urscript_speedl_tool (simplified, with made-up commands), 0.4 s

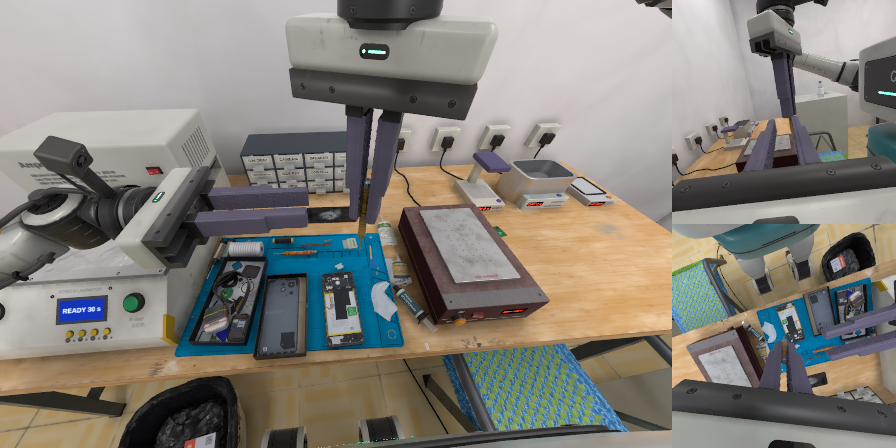R 34 176 197, 1 100 1, -92 0 38, 9. L -46 180 204, 100 -1 6, 6 0 -100, 27. Base. Head -5 46. Camera 488, 0 72 70, 100 0 0

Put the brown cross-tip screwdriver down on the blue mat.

right: speedl(in_tool([-0.014, -0.001, -0.044, -0.02, 0.01, -0.75]), a=5)
right: rq_move(255)
left: speedl(in_tool([-0.013, 0.006, 0.135, -0.20, -0.01, 0.00]), a=5)
left: rq_move(201)
set_base([0.000, 0.000, 0.000])
set_head([0.00, 0.00])
